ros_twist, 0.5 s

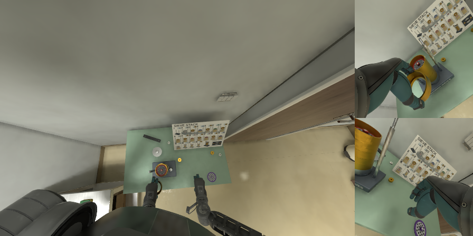R 134 -142 928, 10 -4 -99, 96 26 8, 24, tips 15 28 125, 24 67 125, 7 67 125, -10 40 66. L 45 113 1004, -2 7 -100, -96 -26 0, 75, tips 15 -2 125, 24 -92 126, 6 -92 125, -10 -42 56. Base. Head 14 69. Camera 214 14 1847, 35 9 -93, 25 -97 0

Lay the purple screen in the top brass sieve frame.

right_twist: {linear: {x: 0.069, y: -0.192, z: -0.113}, angular: {x: 0.00, y: 0.00, z: 0.08}}
right_gripper: {position: 0.024}
right_thumb: {thumb_x: 0.000, thumb_y: 0.000, thumb_z: 0.000}
right_index: {index_x: 0.000, index_y: 0.000, index_z: 0.000}
right_middle: {middle_x: 0.000, middle_y: 0.000, middle_z: 0.000}
right_ring: {ring_x: 0.000, ring_y: 0.000, ring_z: 0.000}
left_twist: {linear: {x: 0.174, y: -0.009, z: 0.049}, angular: {x: -0.01, y: 0.00, z: 0.14}}
left_gripper: {position: 0.060}
left_thumb: {thumb_x: 0.000, thumb_y: 0.000, thumb_z: 0.000}
left_index: {index_x: 0.000, index_y: 0.000, index_z: 0.000}
left_middle: {middle_x: 0.000, middle_y: 0.000, middle_z: 0.000}
left_ring: {ring_x: 0.000, ring_y: 0.000, ring_z: 0.000}
cmd_vel: {linear: {x: 0.000, y: 0.000}, angular: {z: 0.000}}
head: {pan: 0.00, tilt: 0.00}
